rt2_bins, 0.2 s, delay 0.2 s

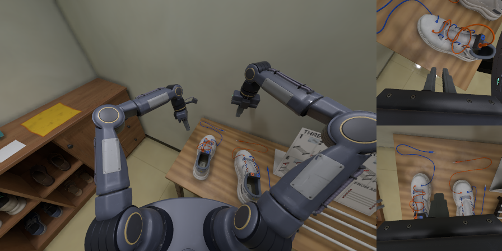R 521 -258 1090, 2 2 -100, -29 -96 -3, 0. L 529 2 975, -28 -31 -91, -95 0 30, 13. Base. Head 0 49. Camera 52 -1 1538, 66 0 -75, 0 -100 0

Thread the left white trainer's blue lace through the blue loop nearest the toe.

0 126 129 115 132 133 100 255 128 128 128 128 128 128 225 128 128 128 128 128
